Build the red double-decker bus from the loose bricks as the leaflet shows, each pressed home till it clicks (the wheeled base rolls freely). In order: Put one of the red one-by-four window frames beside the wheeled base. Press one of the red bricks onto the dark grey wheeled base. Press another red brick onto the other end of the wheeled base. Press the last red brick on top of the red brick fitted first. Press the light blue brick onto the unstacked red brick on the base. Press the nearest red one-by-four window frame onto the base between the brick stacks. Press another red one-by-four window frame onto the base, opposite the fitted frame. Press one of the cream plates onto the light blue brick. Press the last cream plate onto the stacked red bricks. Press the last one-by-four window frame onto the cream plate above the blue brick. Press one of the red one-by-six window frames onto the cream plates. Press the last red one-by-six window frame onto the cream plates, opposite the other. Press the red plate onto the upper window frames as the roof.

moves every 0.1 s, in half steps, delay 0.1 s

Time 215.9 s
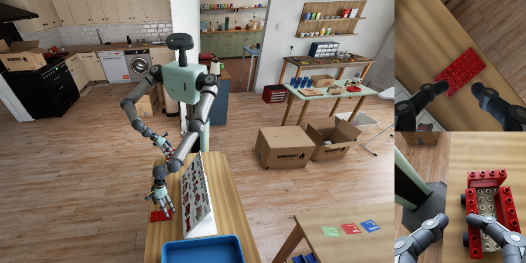C537 R442737511563577512520499402022t500475645i523601631m500515643r477601631e359667563 L439740392485597482421500562030t500524644i523397629m500477646r477397629e496661472

R499510504m500514506
R500504502m500515507
R500496500m500516507
R502492498m500516506
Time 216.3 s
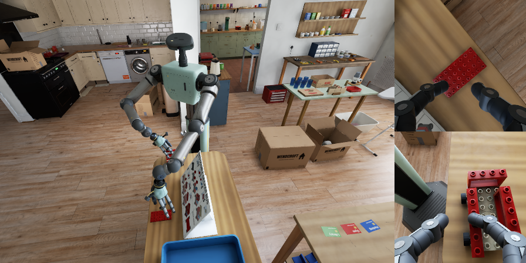C537 R442737511563577512520499402025t500475645i523601631m500518645r477601631e359667563 L439740392485597482421500562030t500524644i523397629m500477646r477397629e496661472

R502494500m500512503
R502496498
Rm500508501
R502500500m500507500
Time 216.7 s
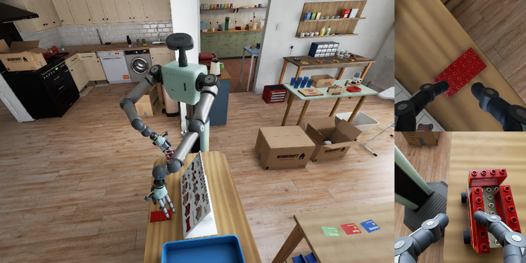C537 R442736511563577513520500402033t500475645i523601631m500526649r477601631e359666562 L439740392485597482421500562030t500524644i523397629m500477646r477397629e496661472

Rm500506500
Rm500505499
Rm500503500
Rm500502500
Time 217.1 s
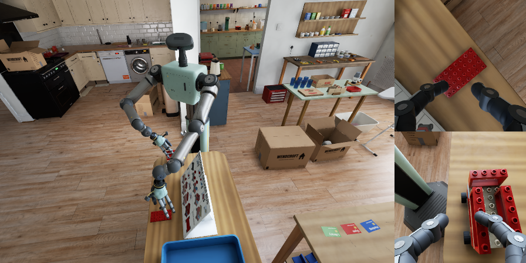C537 R442736511562577513520500402034t500475645i523601631m500527648r477601631e359666562 L439740392485597482421500562030t500524644i523397629m500477646r477397629e496661472

Rm500501500
R503496496504500501500e505488483
R506490491508500502500m500500499e508478467
R508492491508500502500m500496499e508480469
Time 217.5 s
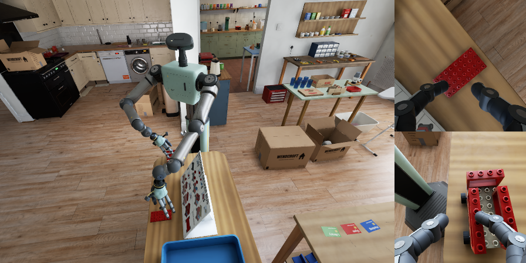C537 R443735510562577514520502402035t500475645i523601631m500528648r477601631e359666561 L439740392485597482421500562030t500524644i523397629m500477646r477397629e496661472

R505504497m500495499e505488483
R500510502e503494493
R499510506
R498510508
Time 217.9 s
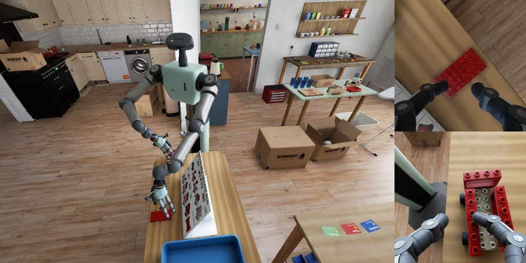C537 R443736509562577516520505402030t500475645i523601631m500523647r477601631e360663557 L440740392485597482421500562030t500524644i523397629m500477646r477397629e496661472

R498512508
R498516510
R498520510
R498520512
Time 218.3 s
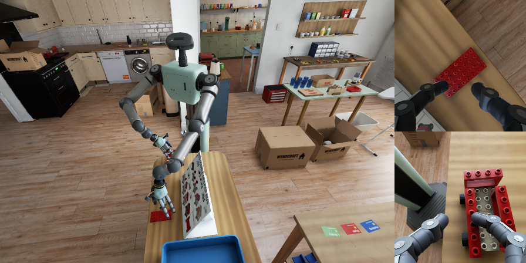C537 R443737509563576515520503402029t500475645i523601631m500522645r477601631e360663558 L440740392485597482421500562030t500524644i523397629m500477646r477397629e496661472

hold
R498514510m500501503
R498506508
R499496506m500501504
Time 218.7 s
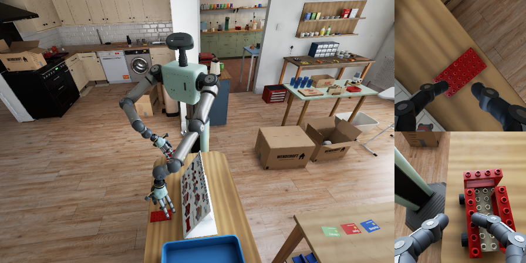C537 R443737509563576515520503402029t500475645i523601631m500522645r477601631e360663559 L440740392485597482421500562030t500524644i523397629m500477646r477397629e496660472

R501488504
R504486503
Rm500499500
Rm500499499
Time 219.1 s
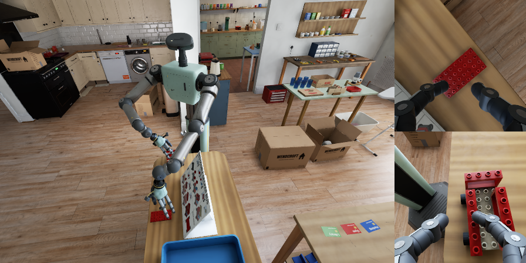C537 R443735510562577516520505402030t500475645i523601631m500523649r477601631e360663558 L439740392485597482421500562030t500524644i523397629m500477646r477397629e496661472

Rm500499498
hold
R500486502
R500464502
R498438502e482460490
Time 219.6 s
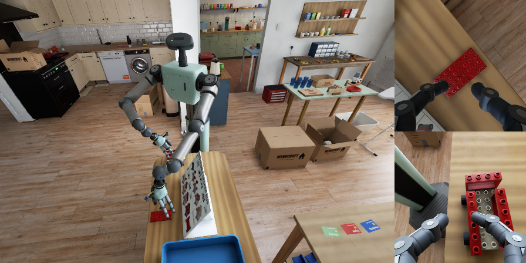C537 R443733510562577516520505402029t500475645i523601631m500522647r477601631e360662558 L439740392485597482421500562030t500524644i523397629m500477646r477397629e496661472

R495418503e476442489
R485412501e475438493
R476410499e472430497
R459420500e470434506
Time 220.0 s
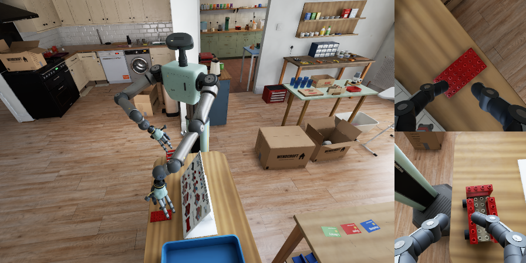C537 R441716509562577516520505402029t500475645i523601631m500522647r477601631e355652557 L440740392485597482421500562030t500524644i523397629m500477646r477397629e496661472

R441434499e468430516
R425456498e471438521
R415472498e477454526
R411492497e481452523
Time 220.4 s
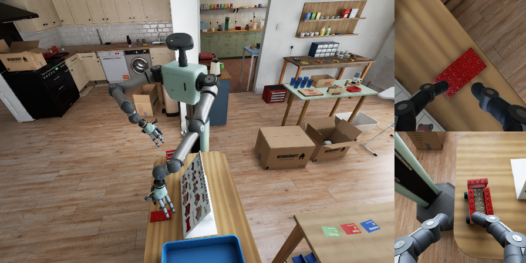C537 R427703508562577516519505402029t500475645i523601631m500522647r477601631e348637560 L439740392485597482421500562030t500524644i523397629m500477646r477397629e496661472

R407506496
R423516497
R449524498
R475522501
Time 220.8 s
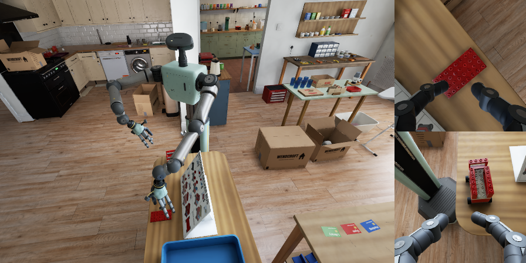C537 R409705507562577516519505402029t500475645i523601631m500522647r477601631e344630565 L439740392485597482421500562030t500524644i523397629m500477646r477397629e496661472

hold
hold
hold
hold
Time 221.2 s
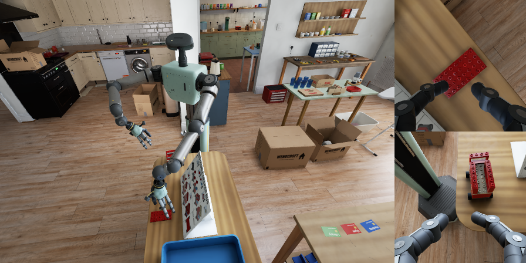C537 R407707507562577516519505402029t500475645i523601631m500522647r477601631e344631566 L439740392485597482421500562030t500524644i523397629m500477646r477397629e497661472

hold
R504500501
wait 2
R502498502
R502500502
R502506502e503504493 L503496505e496502499
